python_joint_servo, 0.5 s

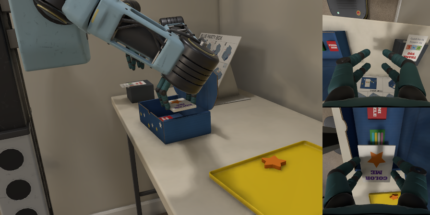R joints 51 22 -70 111 56 -104 77, 373 -27 117, 1 0 -100, 100 0 1, 69, tips 19 -42 131, 19 44 131, -19 43 131, -19 -43 131. L joints 30 88 -36 130 85 -87 -50, 354 335 186, 0 0 -100, 1 100 0, 25, tips 19 21 131, 19 -21 131, -19 -21 131, -19 21 131. Torso joints 711. Base. Camera 14 -870 389, 32 90 -30, 93 -36 -9
right.servo_j([0.886, 0.387, -1.222, 1.929, 0.972, -1.812, 1.350])
right.gripper.move(0.069)
right.move_thumb(0.019, -0.042, 0.131)
right.move_index(0.019, 0.044, 0.131)
right.move_middle(-0.019, 0.043, 0.131)
right.move_ring(-0.019, -0.043, 0.131)
left.servo_j([0.525, 1.539, -0.627, 2.260, 1.481, -1.510, -0.867])
left.gripper.move(0.025)
left.move_thumb(0.019, 0.021, 0.131)
left.move_index(0.019, -0.021, 0.131)
left.move_middle(-0.019, -0.021, 0.131)
left.move_ring(-0.019, 0.021, 0.131)
torso.move(0.711)
base.move(0.000, 0.000, 0.000)

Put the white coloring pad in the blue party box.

right.servo_j([0.930, 0.243, -1.253, 1.788, 0.977, -1.810, 1.365])
right.gripper.move(0.055)
right.move_thumb(0.019, -0.032, 0.131)
right.move_index(0.019, 0.030, 0.131)
right.move_middle(-0.019, 0.029, 0.130)
right.move_ring(-0.019, -0.030, 0.131)
left.servo_j([0.526, 1.541, -0.626, 2.261, 1.485, -1.509, -0.868])
left.gripper.move(0.026)
